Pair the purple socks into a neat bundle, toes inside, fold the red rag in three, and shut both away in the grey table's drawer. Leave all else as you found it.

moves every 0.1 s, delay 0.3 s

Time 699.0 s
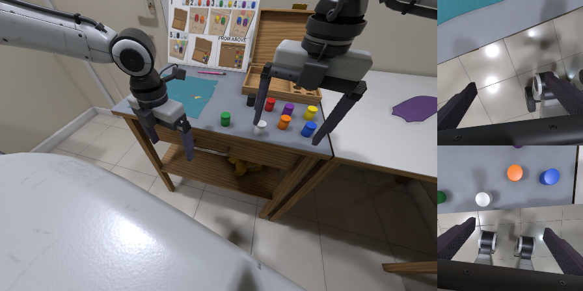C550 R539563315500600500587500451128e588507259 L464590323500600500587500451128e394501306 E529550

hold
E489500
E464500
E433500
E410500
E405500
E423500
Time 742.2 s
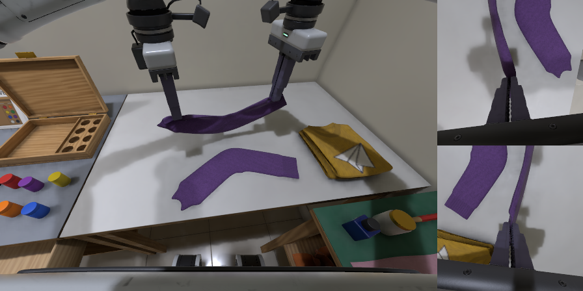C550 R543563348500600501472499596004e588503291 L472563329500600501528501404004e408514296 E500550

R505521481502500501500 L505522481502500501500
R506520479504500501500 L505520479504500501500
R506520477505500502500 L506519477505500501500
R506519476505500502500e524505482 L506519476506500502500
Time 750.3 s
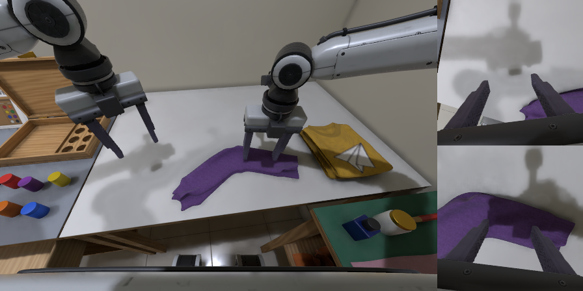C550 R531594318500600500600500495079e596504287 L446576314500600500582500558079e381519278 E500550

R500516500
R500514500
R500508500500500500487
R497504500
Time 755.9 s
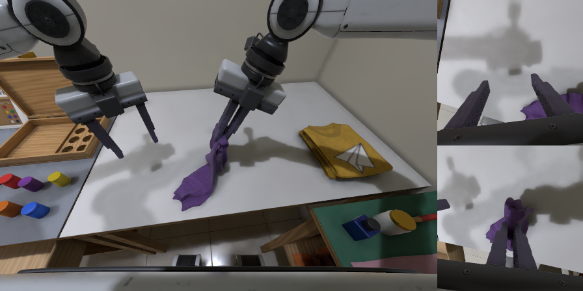C550 R500572316463593496593537494010e594505289 L446576314500600500582500558079e381519278 E500550

R501515500498500512500
R504517501498500513500
R508517501499500512500
R512517502499500510500
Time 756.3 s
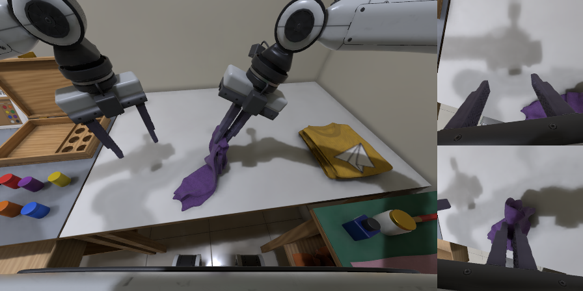C550 R500575316456589495590544494010e598509288 L446576314500600500582500558079e381519278 E500550

R515517502499500508500
R517516502
R519515502500500502500e513509489
R520514502
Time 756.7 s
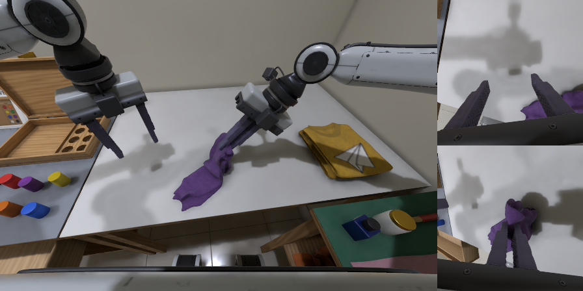C550 R503582317440580493580559492010e609521284 L446576314500600500582500558079e381519278 E500550

R521514503500500500500
R520514503500500499500
R518513502500500498500
R514510501500500498500
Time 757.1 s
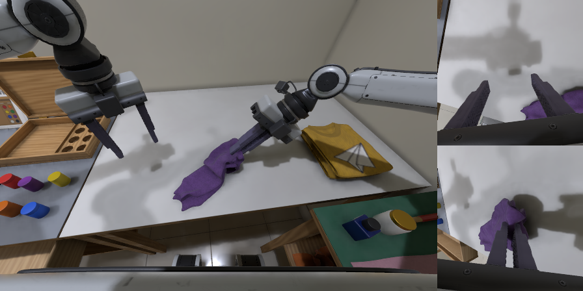C550 R511589318437577493577563492010e615526279 L446576314500600500582500558079e381519278 E500550

R509506501500500498500
R505502501
hold
hold
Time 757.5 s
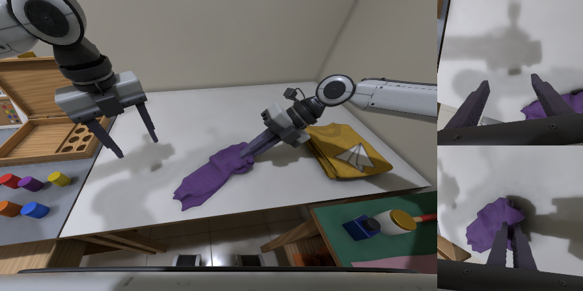C550 R519594318438578493579561492010e618529276 L446576314500600500582500558079e381519278 E500550

R500500500
R500500500500500501518
hold
R500500500500500500500
hold
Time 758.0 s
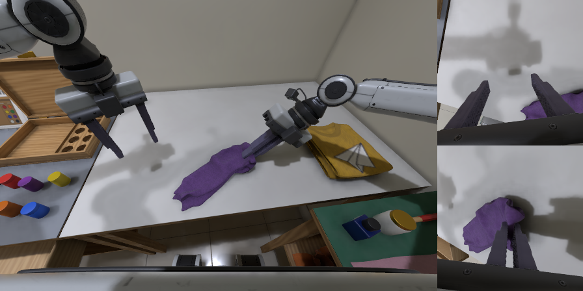C550 R521595319439579493579560492010e618529275 L446576314500600500582500558079e381519278 E500550

hold
hold
hold
hold
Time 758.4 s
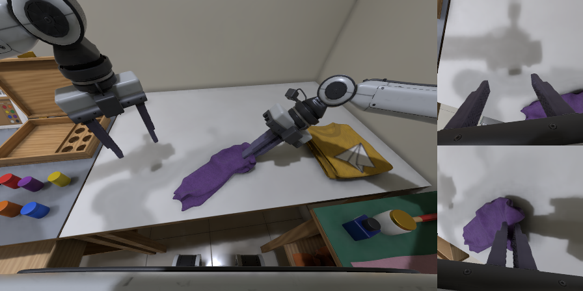C550 R521595319439579493579561492010e618529275 L446576314500600500582500558079e381519278 E500550

hold
R503500501500500499500
R508499501501500497500
R515498502501500493500
R521497502501500491500e501487497
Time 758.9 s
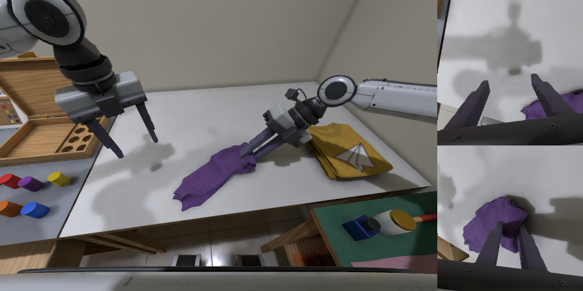C550 R521595319439579493579561492028e618529275 L446576314500600500582500558079e381519278 E500550

R523493503501500489500
R522488503501500487500
R517481502502500485500
R513476501502500485500
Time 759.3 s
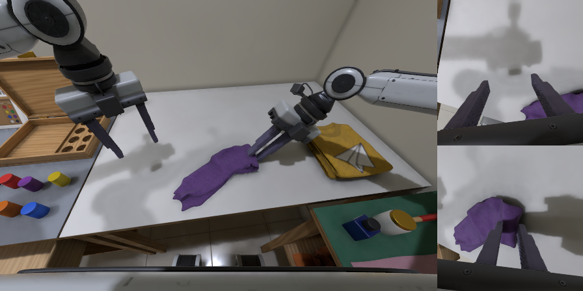C550 R528594319448585494585552493028e619526274 L446576314500600500582500558079e381519278 E500550

R509478500501500488500
R506485501501500491500
R502492501
hold
